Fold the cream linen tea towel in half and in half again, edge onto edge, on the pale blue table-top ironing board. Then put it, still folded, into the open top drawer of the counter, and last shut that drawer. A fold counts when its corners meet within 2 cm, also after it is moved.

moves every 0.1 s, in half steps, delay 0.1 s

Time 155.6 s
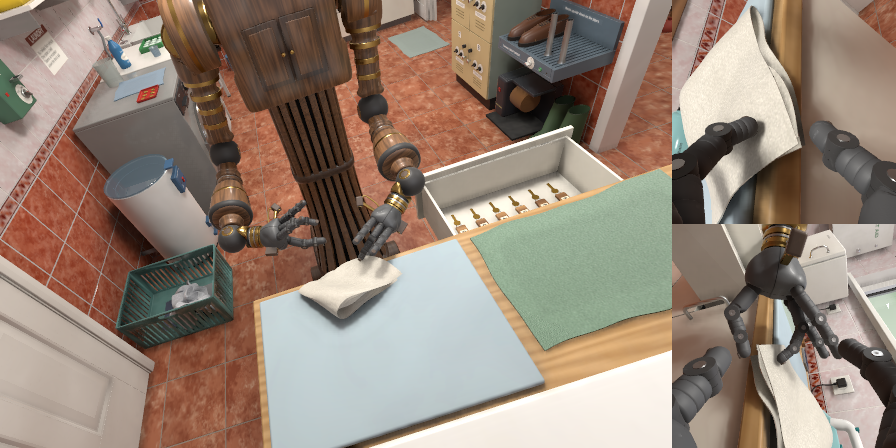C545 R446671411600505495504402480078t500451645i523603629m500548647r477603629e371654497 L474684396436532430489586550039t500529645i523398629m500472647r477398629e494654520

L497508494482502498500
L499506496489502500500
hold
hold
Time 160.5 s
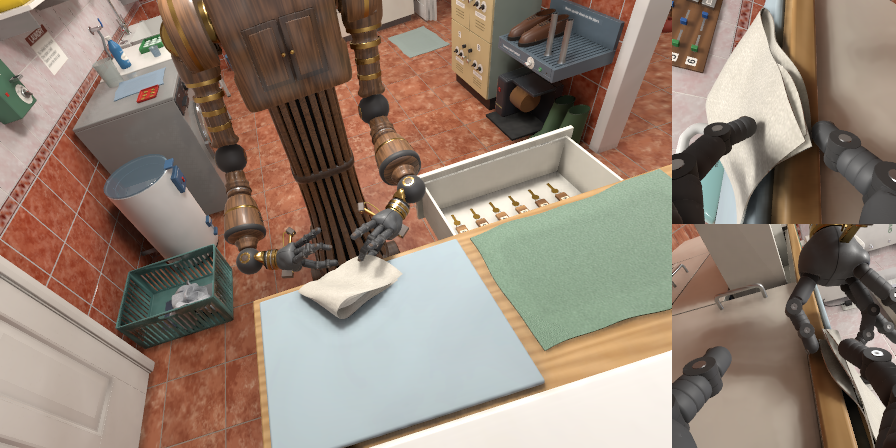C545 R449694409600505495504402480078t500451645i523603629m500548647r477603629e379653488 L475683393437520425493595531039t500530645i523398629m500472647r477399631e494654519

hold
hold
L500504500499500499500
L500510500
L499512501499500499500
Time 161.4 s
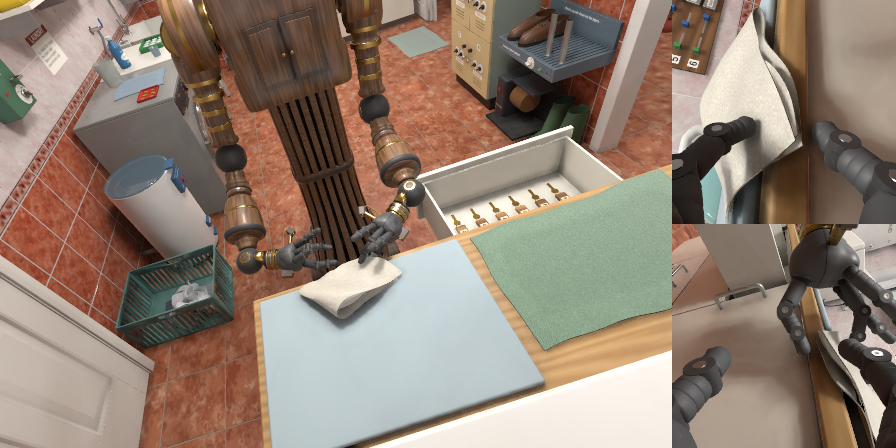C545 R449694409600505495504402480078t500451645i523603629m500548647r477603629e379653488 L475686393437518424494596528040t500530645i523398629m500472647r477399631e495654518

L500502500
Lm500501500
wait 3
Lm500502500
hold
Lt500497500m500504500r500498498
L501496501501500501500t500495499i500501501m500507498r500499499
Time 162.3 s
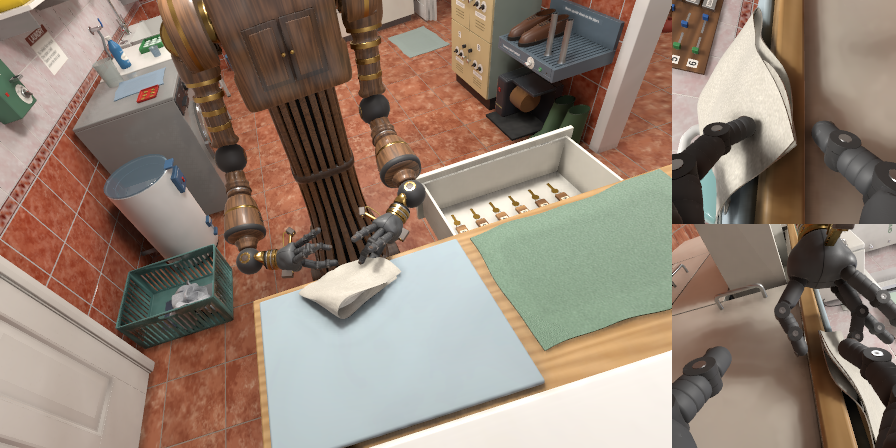C545 R449694409600505495504402480078t500451645i523603629m500548647r477603629e379653488 L475686393437518424494596528040t500530645i523398629m500472647r477399631e495654518

L501492501506498503500t500496500i500499500m500504500r500498498
L500492500508498503500t500497499i500500501m500505499r500498498
L499494501508500503500t500494499i500504504m500510498r500500499
L500492500510500502500t500498500i500501500m500502500r500497497
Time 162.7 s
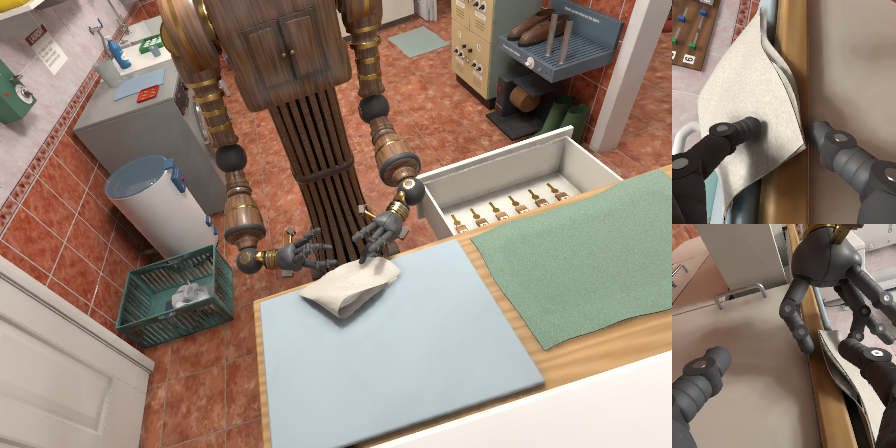C545 R449694409600505495504402480078t500451645i523603629m500548647r477603629e379653488 L475685393438520425492594532031t500526645i523398629m500476646r477400632e494654519

L500492500511500503500t500496499i500501501m500506498r500498498
L500492500514500503500t500499501i500498498m500501501r500495496
L500492500516500502500t500497501m500503501
L500492500518500505500t500497501
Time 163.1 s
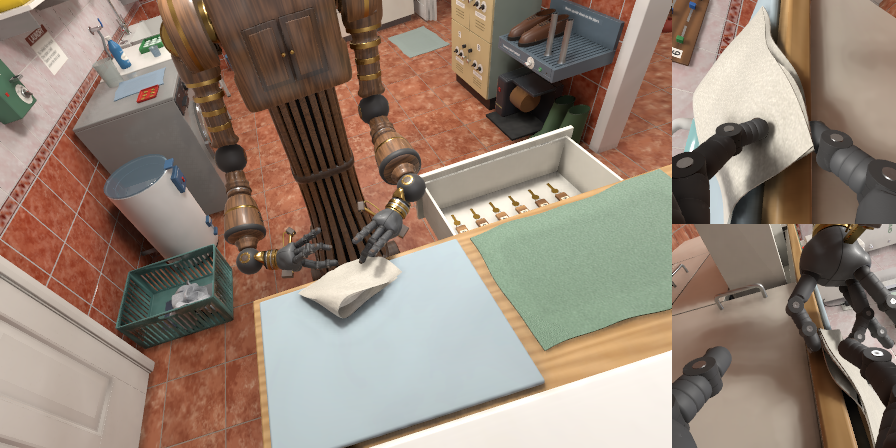C545 R449694409600505495504402480078t500451645i523603629m500548647r477603629e379653488 L475684393437526427490591541023t500523644i523398630m500481646r477401632e494654519

L500490500520500506500t500496500m500504500
L501490499518500505500t500495500m500505500
L500492500514500503500t500495500m500505500
L499492501510502502500t500495500m500505500
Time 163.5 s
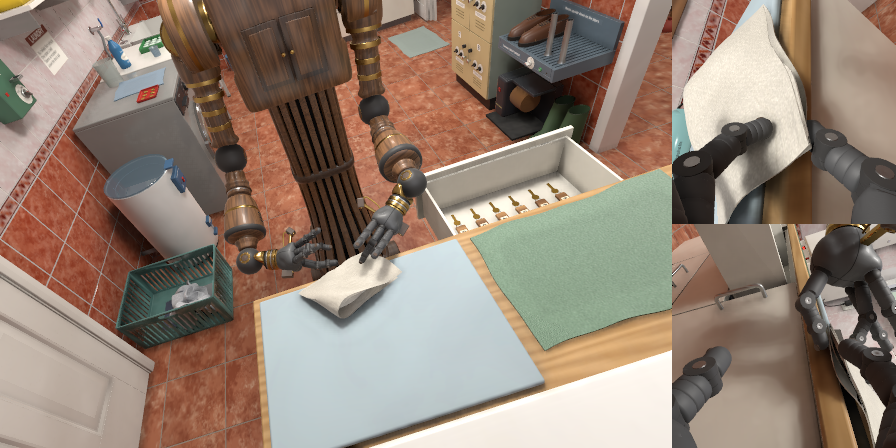C545 R449694409600505495504402480078t500451645i523603629m500548647r477603629e379653488 L475682393436534431487584553016t500519645i523401632m500485647r477399630e494654517

L499492501t500495500m500505500
L499490501496500498500t500495500m500505500
L500492503492500497500t500495500m500506500
L500496503493500498500t500495500m500506500
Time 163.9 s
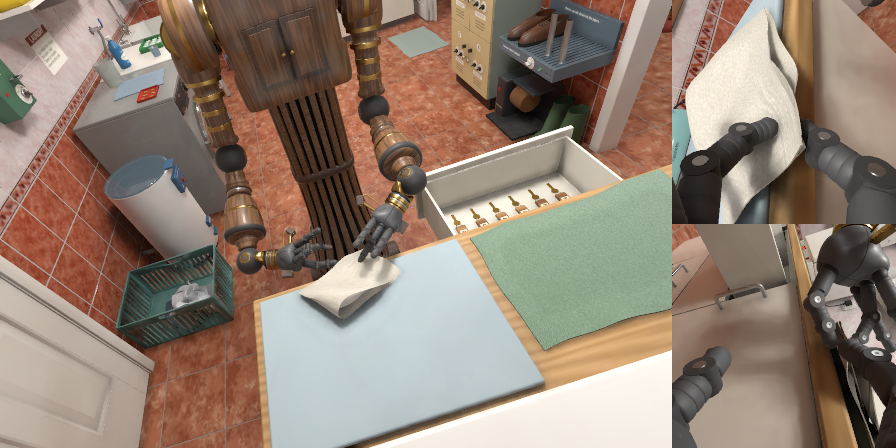C545 R449694409600505495504402480078t500451645i523603629m500548647r477603629e379653488 L475680393436535431488583554007t500514645i523401632m500489647r477399630e494654517

L500498500t500494499m500507499
Lt500494500m500508499
L500498500t500493499m500504498
L500494500t500494498m500511496r500499499
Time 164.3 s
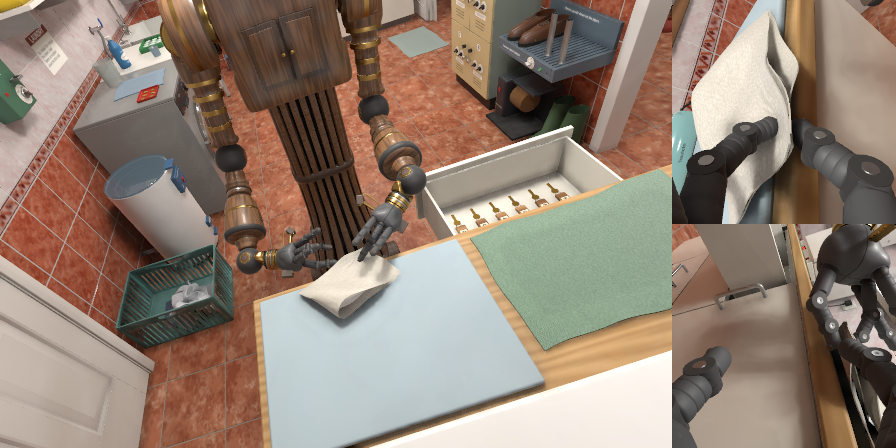C545 R449694409600505495504402480078t500451645i523603629m500548647r477603629e379653488 L475680393436533431488585552004t500512646i523401632m500490649r477399630e494654517

L499490501t500488494i500500499m500520490r500502502
L499488501t500483491i500503502m500528485r500505504
L500488500i500505504m500529485r500508506
L500490500i500505504r500507506
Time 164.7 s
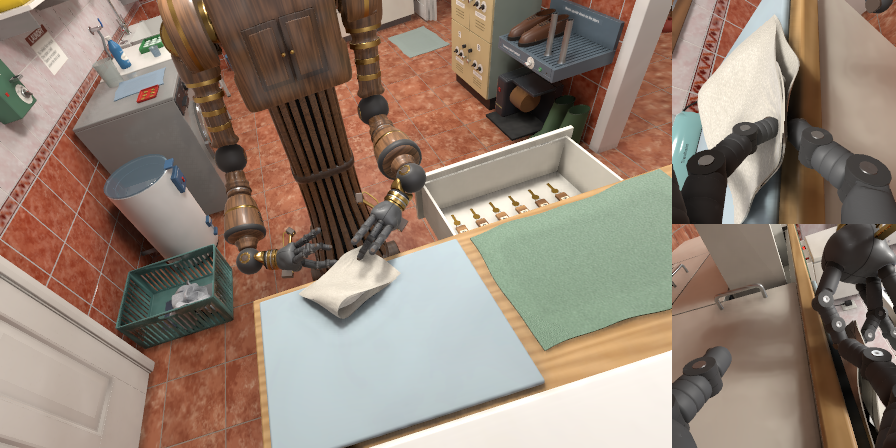C545 R449694409600505495504402480078t500451645i523603629m500548647r477603629e379653488 L475678394436533431488585552002t500510645i523405636m500490648r477402633e494654518

L500496500i500503502r500507505
Li500502502r500507504
Li500502501r500507504
Li500502501r500507504
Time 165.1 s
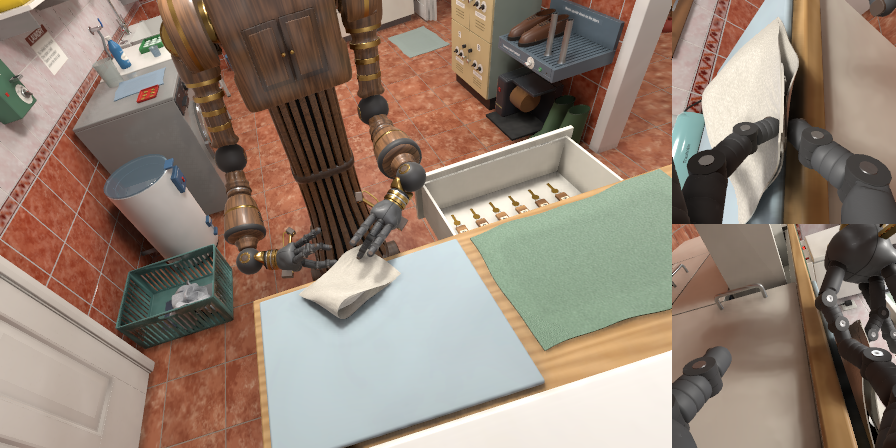C545 R449694409600505495504402480078t500451645i523603629m500548647r477603629e379653488 L475677393436533431488585552002t500510645i523409639m500490648r477411639e494654518

L501494499503500500500r500507504
L503478494507500502500r500507504
L506458489511500503500
L510440482517500503500
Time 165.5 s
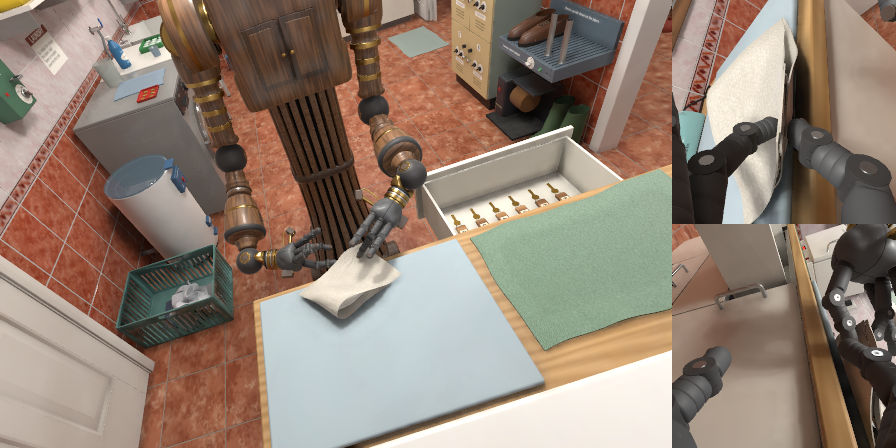C545 R449694409600505495504402480078t500451645i523603629m500548647r477603629e379653488 L475674393436535432487583555002t500510645i523416643m500490648r477419644e494654517

L512428478520498503500r500502501
L513422476521498502500
L519420479521498502500
L530420488521496499500
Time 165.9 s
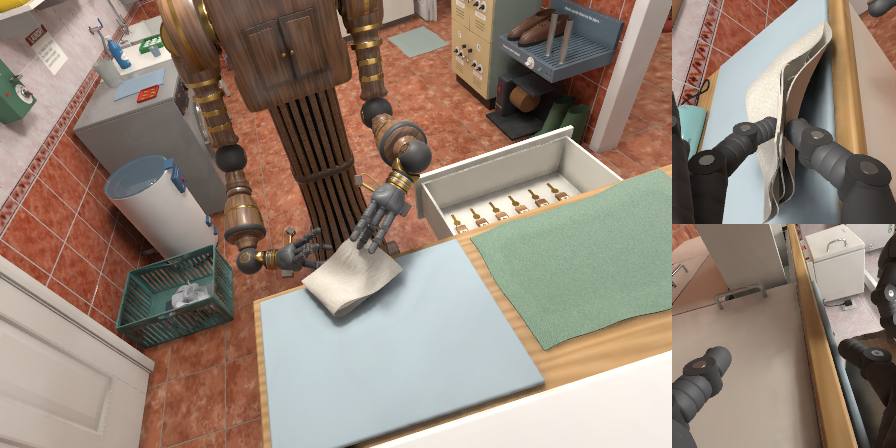C545 R449694409600505495504402480078t500451645i523603629m500548647r477603629e379653488 L479656387436545438484572568002t500510645i523416643m500490648r477421645e497651505

L545422498520494495500
L563426512517490492500
L574430523516486488500
L578434528513486485500
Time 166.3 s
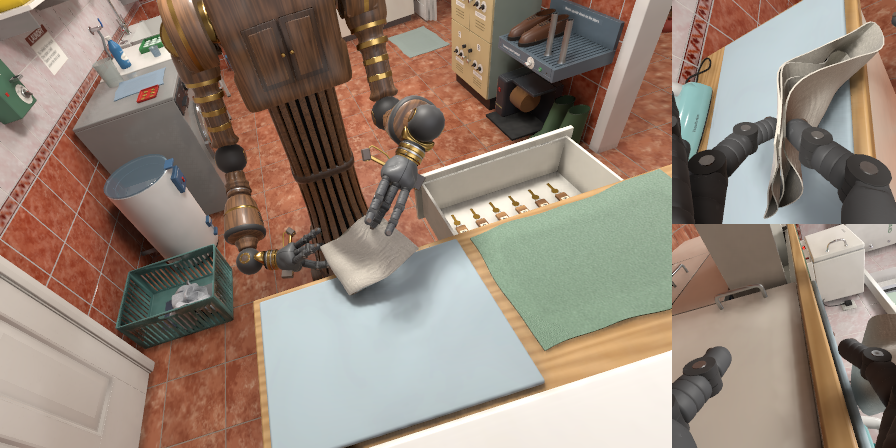C545 R449694409600505495504402480078t500451645i523603629m500548647r477603629e379653488 L490642389442555440483564575002t500510645i523416643m500490648r477421645e505649499

L573440525512486486500
L556454519509490489500
L536468512506494492500
L517484506
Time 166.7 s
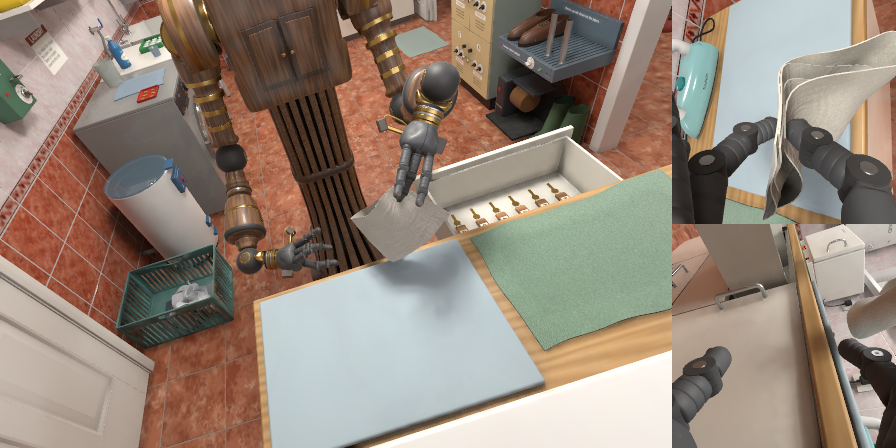C545 R449694409600505495504402480078t500451645i523603629m500548647r477603629e379653488 L504631393453565440482559578002t500510645i523416643m500490648r477421645e518645496

hold
hold
hold
hold
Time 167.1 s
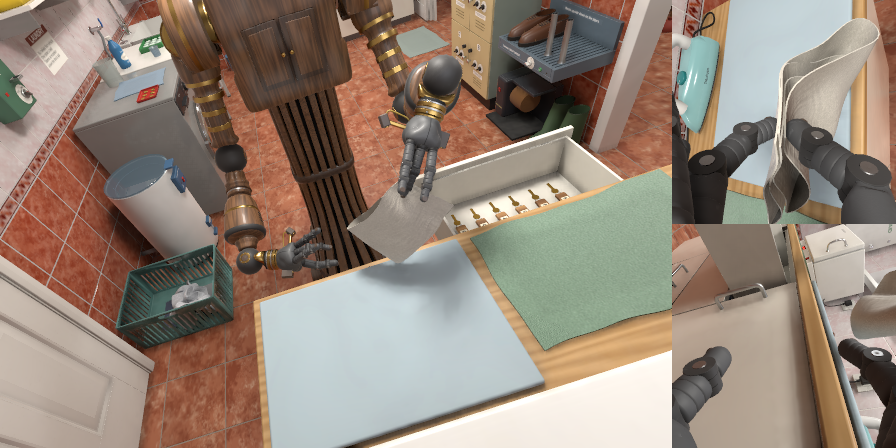C545 R449694409600505495504402480078t500451645i523603629m500548647r477603629e379653488 L505630394454566440482559579002t500510645i523416643m500490648r477421645e520644495

hold
hold
hold
hold
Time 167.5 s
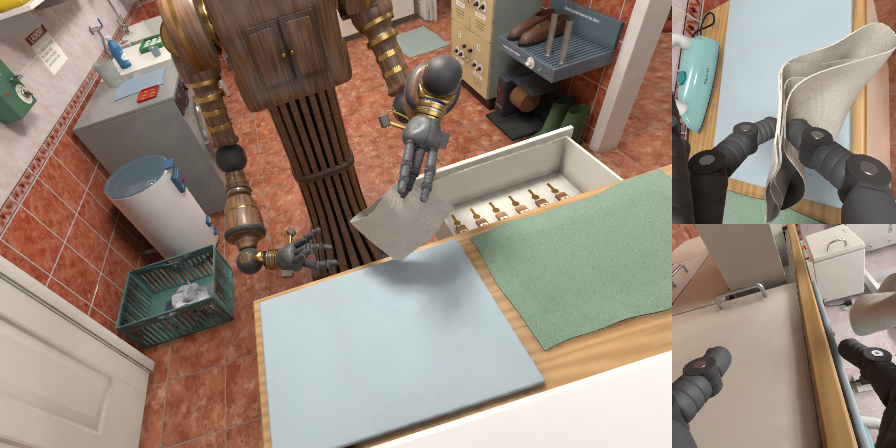C545 R449694409600505495504402480078t500451645i523603629m500548647r477603629e379653488 L505630394454566440482559579002t500510645i523416643m500490648r477421645e520644495

hold
hold
hold
hold
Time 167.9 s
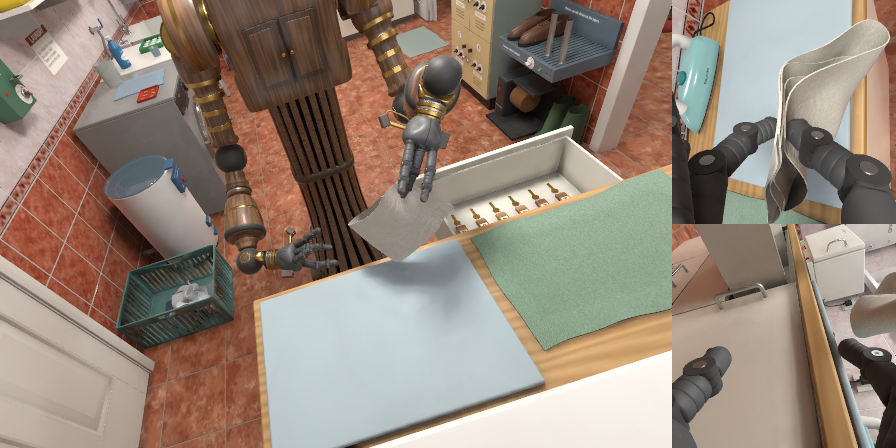C545 R449694409600505495504402480078t500451645i523603629m500548647r477603629e379653488 L505630394454566440482559579002t500510645i523416643m500490648r477421645e520644495

hold
hold
hold
hold
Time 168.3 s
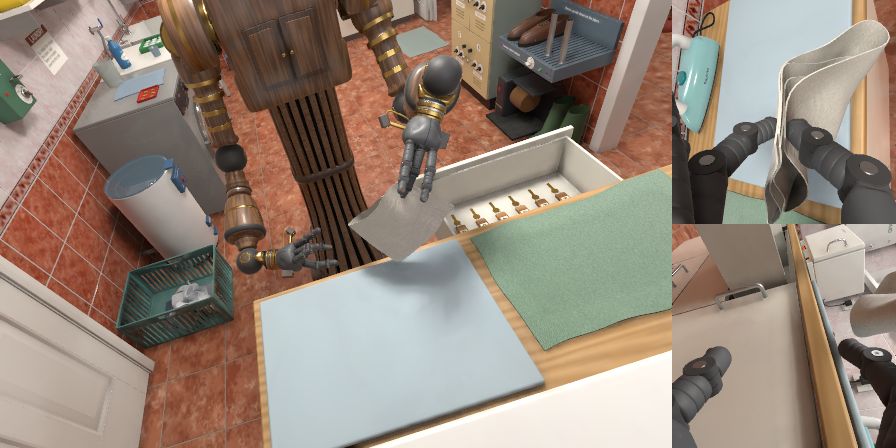C545 R449694409600505495504402480078t500451645i523603629m500548647r477603629e379653488 L505630394454566440482559579002t500510645i523416643m500490648r477421645e520644495

hold
hold
hold
hold
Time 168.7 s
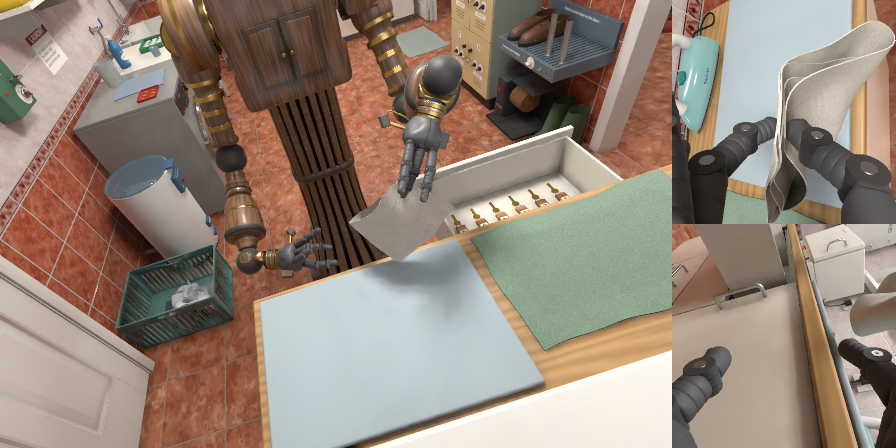C545 R449694409600505495504402480078t500451645i523603629m500548647r477603629e379653488 L505630394454566440482559579002t500510645i523416643m500490648r477421645e520644495

hold
hold
hold
hold
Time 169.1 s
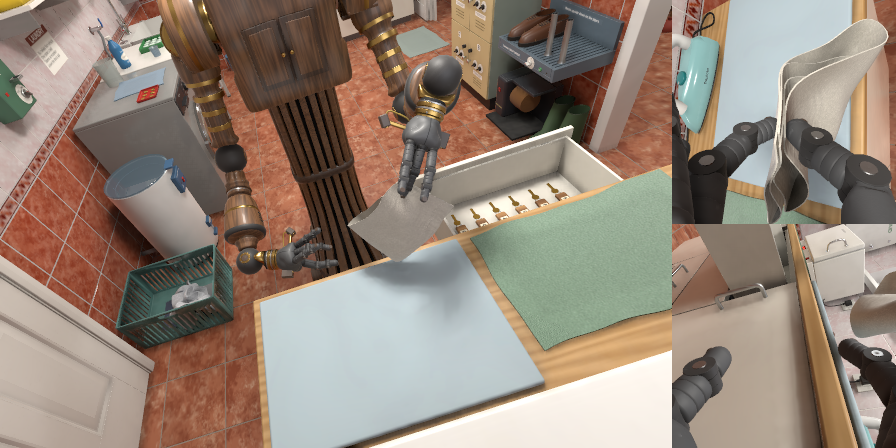C545 R449694409600505495504402480078t500451645i523603629m500548647r477603629e379653488 L505630394454566440482559579002t500510645i523416643m500490648r477421645e520644495

hold
hold
hold
hold
hold
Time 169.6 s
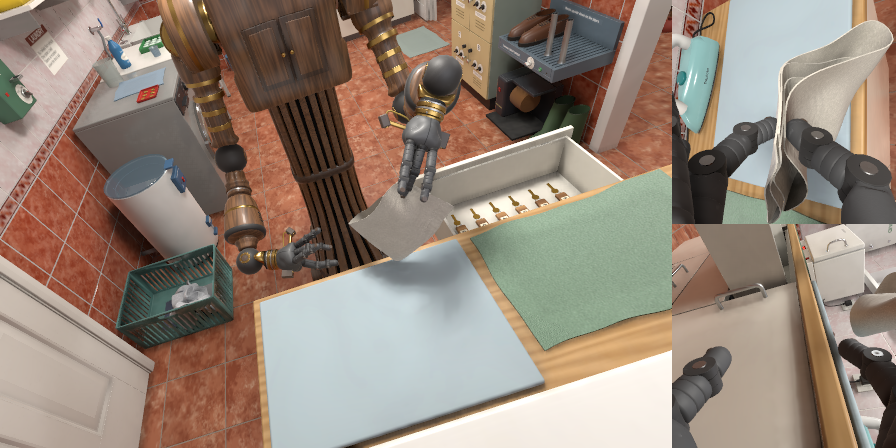C545 R449694409600505495504402480078t500451645i523603629m500548647r477603629e379653488 L505630394454566440482559579002t500510645i523416643m500490648r477421645e520644495

hold
L517500509503490494500
L538500517507478487500
L559498527509468480500
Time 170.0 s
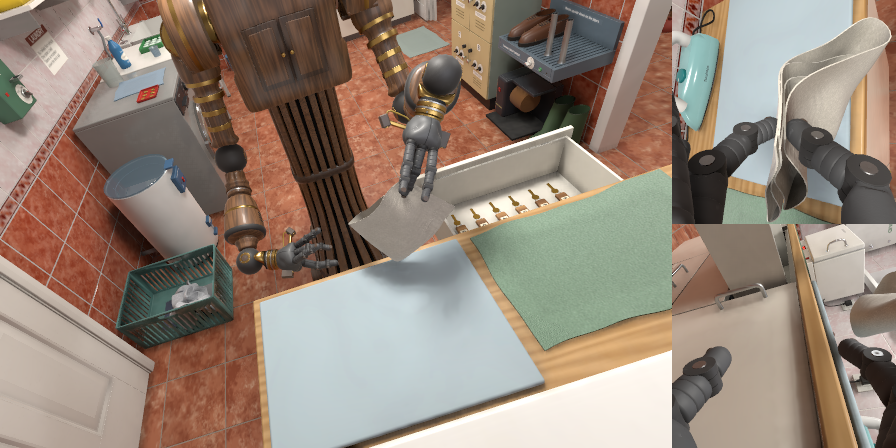C545 R449694409600505495504402480078t500451645i523603629m500548647r477603629e379653488 L507630394457567440481559579002t500510645i523416643m500490648r477421645e521645496

L573498533511460476500
L578498536512454472500
L578498536512452472500
L577500535512454472500
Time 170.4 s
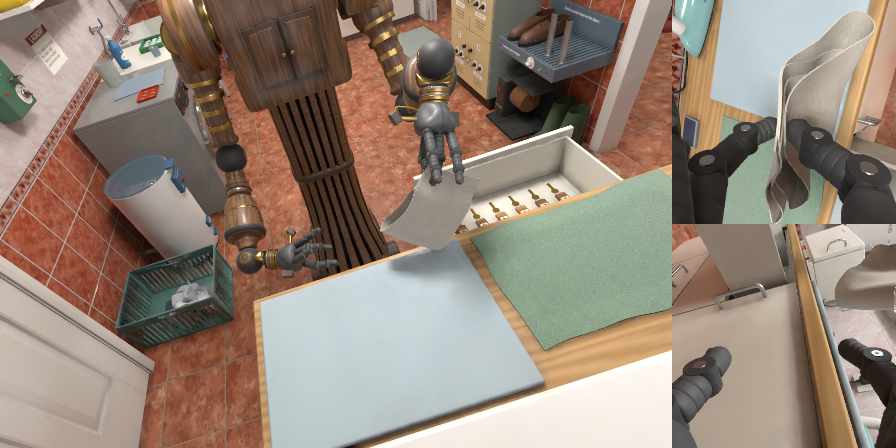C545 R449694409600505495504402480078t500451645i523603629m500548647r477603629e379653488 L522630401487577437468557576001t500510645i523416643m500490648r477421645e522645498

L580502535513454473500
L582502538512452475500
L585504541511450476500
L586508545507448485500
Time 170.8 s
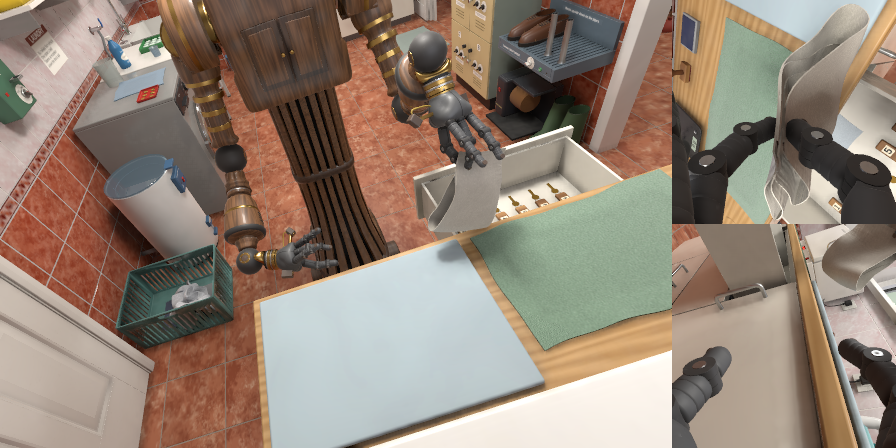C545 R449694409600505495504402480078t500451645i523603629m500548647r477603629e379653488 L541631409523581446454558567001t500510645i523416643m500490648r477421645e520646498

L586512548500446492500
L589516551496446496500
L588520552496446498500
L586520553494446500500
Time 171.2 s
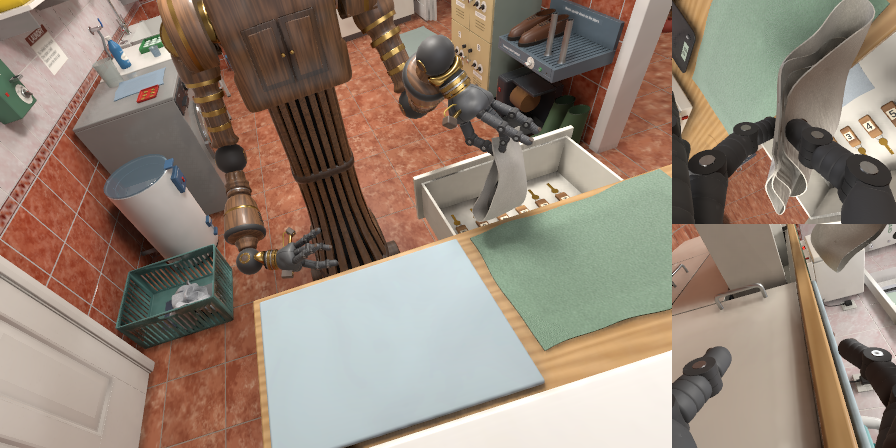C545 R449694409600505495504402480078t500451645i523603629m500548647r477603629e379653488 L560633419548579462435561546001t500510645i523416643m500491648r477421645e528646504

L583522553494446500500
L579530552493452498500
L574540552493458496500
L565550551493464496500
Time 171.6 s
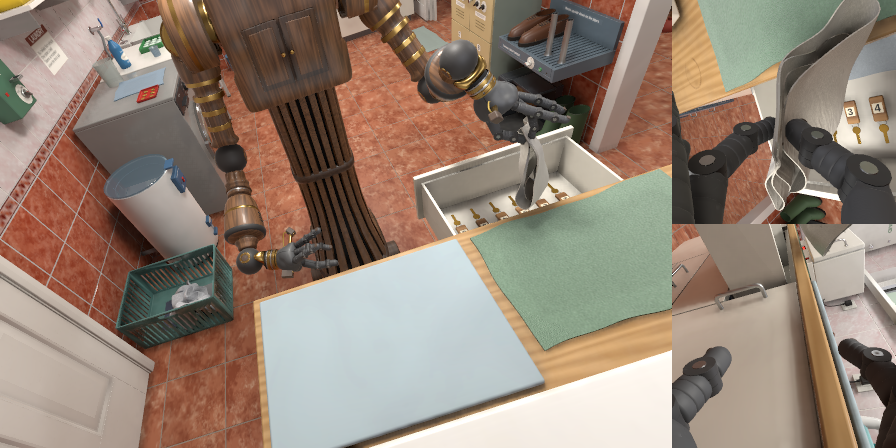C545 R449694409600505495504402480078t500451645i523603629m500548647r477603629e379653488 L579639431560578479423563515001t500510645i523416643m500491648r477421645e543642514

L558556553493468496500
L557560551493470496500
L555560550493470496500
L555562547492472497500
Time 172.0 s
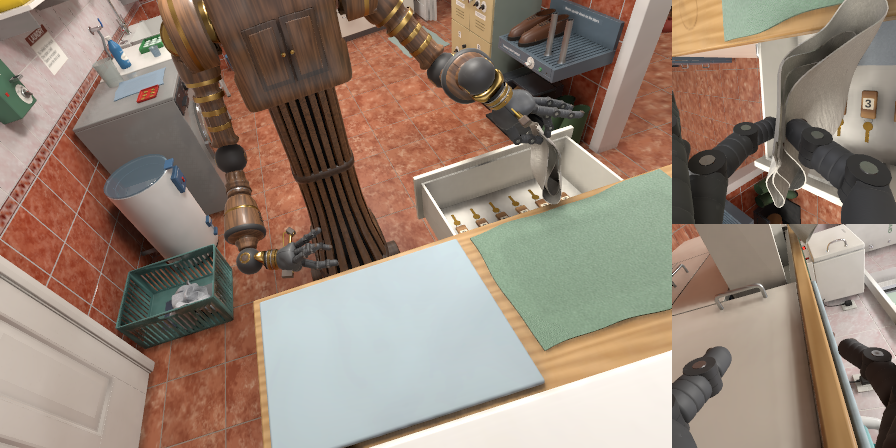C545 R449694409600505495504402480078t500451645i523603629m500548647r477603629e379653488 L593651443566575492425565492001t500510645i523416643m500491648r477421645e551638527

L554564543492476500500
L546564534490482501500
L538562522489488505500
L532560514487494507500
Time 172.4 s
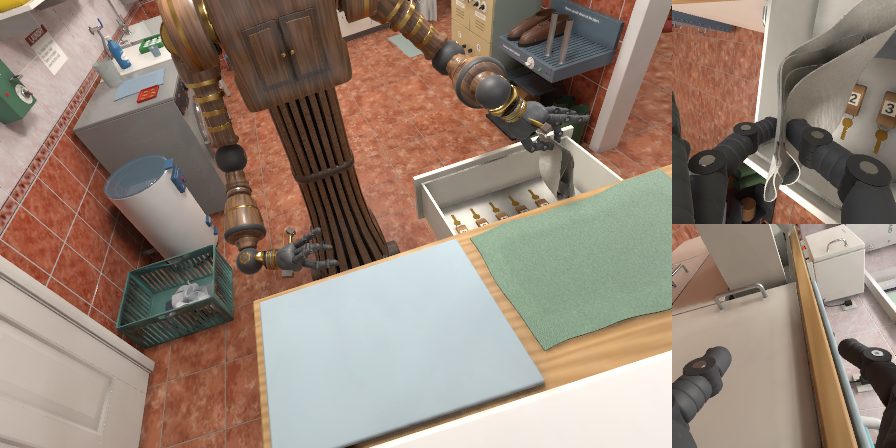C545 R449694409600505495504402480078t500451645i523603629m500548647r477603629e379653488 L605665452567574499428565474001t500510645i523416643m500491648r477421645e556634537

L531558509486496508500
L524548508488498508500
L517534506491500505500
L508518503
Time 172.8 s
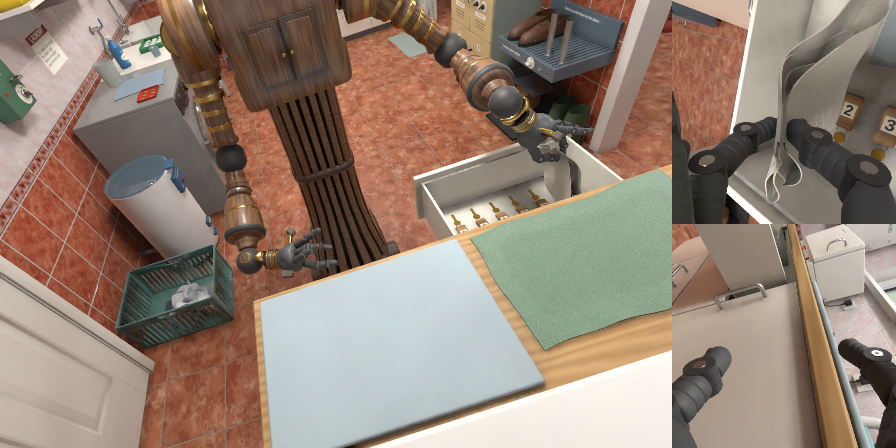C545 R449694409600505495504402480078t500451645i523603629m500548647r477603629e379653488 L612679454562578494426557465001t500510645i523416643m500491648r477421645e559631542

hold
hold
hold
hold
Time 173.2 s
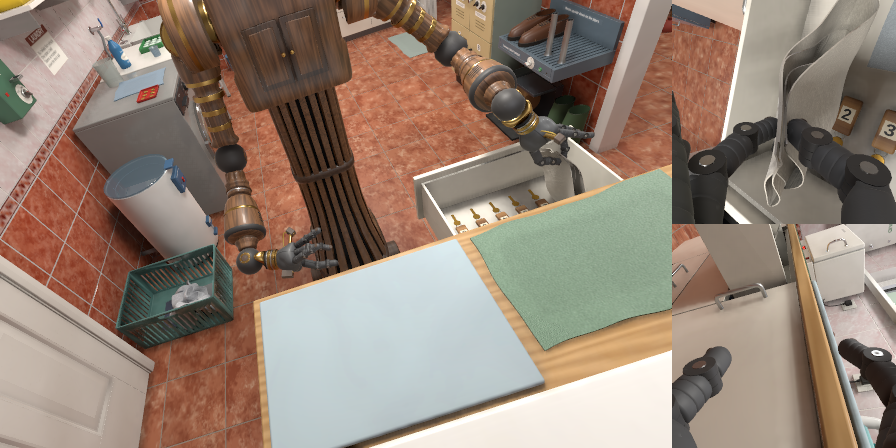C545 R449694409600505495504402480078t500451645i523603629m500548647r477603629e379653488 L612680454562578493425556464001t500510645i523416643m500491648r477421645e559631542

hold
hold
L499498501
hold
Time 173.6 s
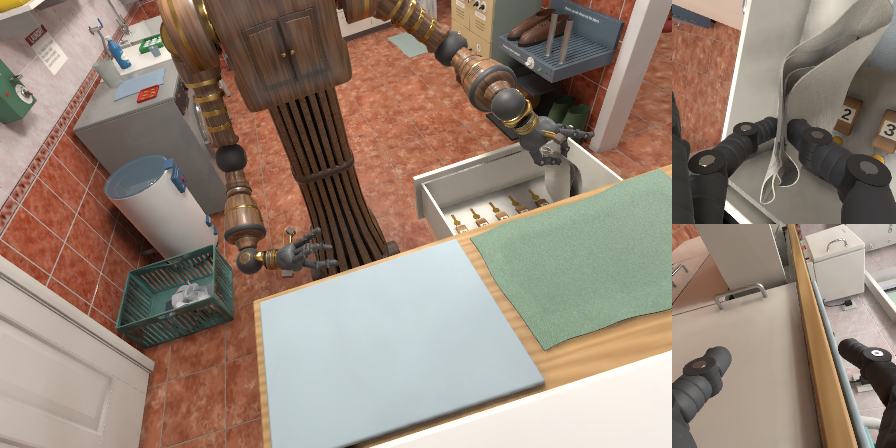C545 R449694409600505495504402480078t500451645i523603629m500548647r477603629e379653488 L612680454562578493425556464001t500510645i523416643m500491648r477421645e559631542

hold
L500498500
hold
hold
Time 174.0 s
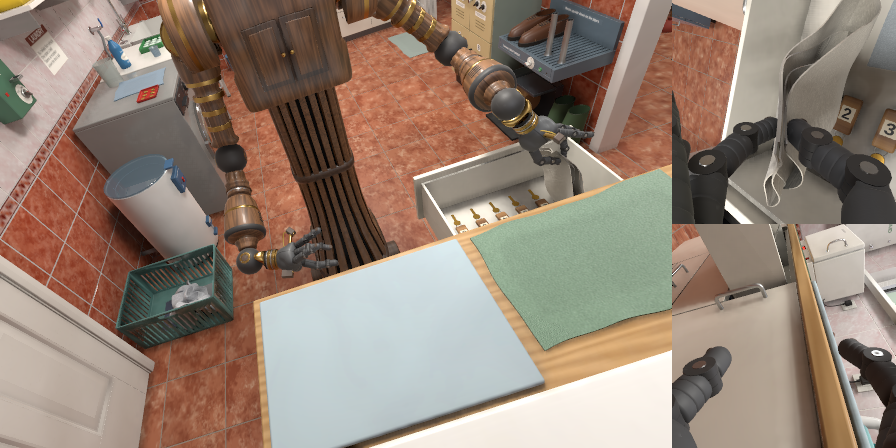C545 R449694409600505495504402480078t500451645i523603629m500548647r477603629e379653488 L612680454562578493425556464001t500510645i523416643m500491648r477421645e559631542

hold
hold
hold
hold
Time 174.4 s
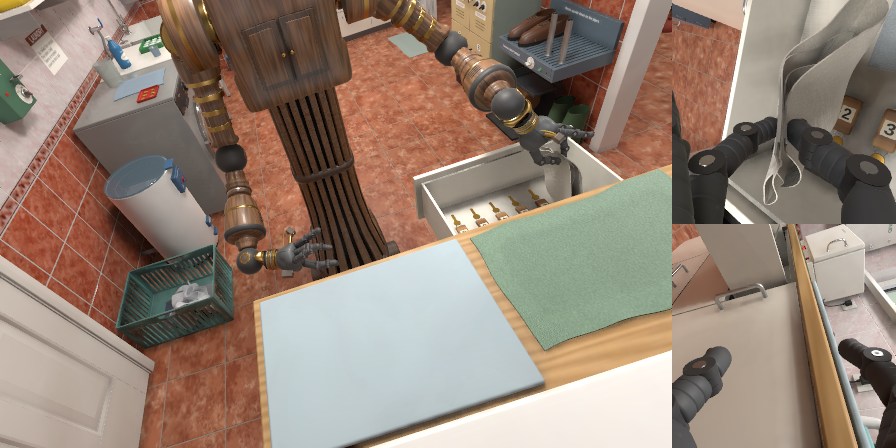C545 R449694409600505495504402480078t500451645i523603629m500548647r477603629e379653488 L612680454562578493425556464001t500510645i523416643m500491648r477421645e559631542

hold
hold
L497510497496500501500
L492524491493500501500
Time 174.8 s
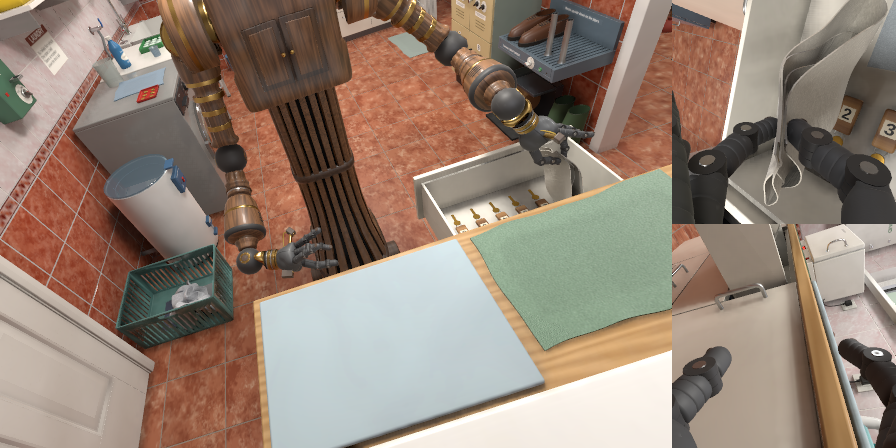C545 R449694409600505495504402480078t500451645i523603629m500548647r477603629e379653488 L612680454562578493425556464001t500510645i523416643m500491648r477421645e559631542

L486540485490500501500
L482548481486502502500
L478552480486502502500
L475552480486500500500
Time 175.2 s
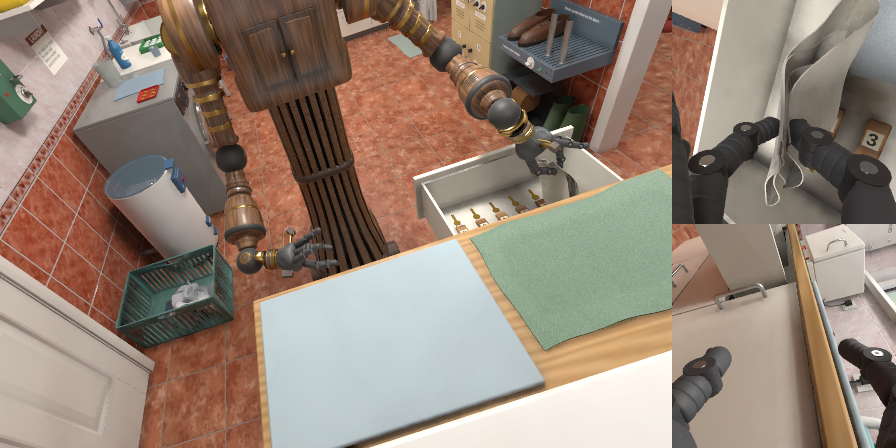C545 R449694409600505495504402480078t500451645i523603629m500548647r477603629e379653488 L610688451561578487424552461001t500510645i523416643m500491648r477421645e555635542

L471548478486502500500
L468546478486502500500
L465546478487500498500
L465546478489500500500
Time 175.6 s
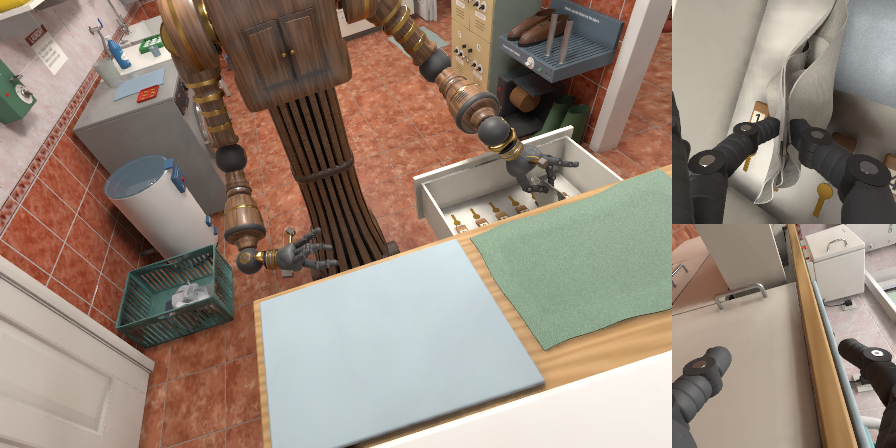C545 R449694409600505495504402480078t500451645i523603629m500548647r477603629e379653488 L604699446560577478424548456001t500510645i523416643m500491648r477421645e546641540

L467542479492500500500
L465538481493500498500
L465536481494500497500
L467536482
